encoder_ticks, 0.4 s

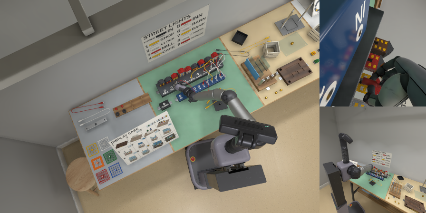R joints 83 -9 38 62 -16 42 -95, 618 155 58, 87 -9 -49, 22 95 21, 0, tips 11 30 89, 16 46 91, 6 38 53, -9 36 47. Torso joints 826. Base. Camera -15 272 1687, 28 3 -96, -20 -98 -9
2989,1949,2486,2754,1862,2528,965,0,11,30,89,16,46,91,6,38,53,-9,36,47,826,0,0,2048

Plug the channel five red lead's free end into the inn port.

2958,1946,2483,2719,1832,2524,994,0,18,49,77,21,26,77,6,38,53,-9,36,47,826,0,0,2048
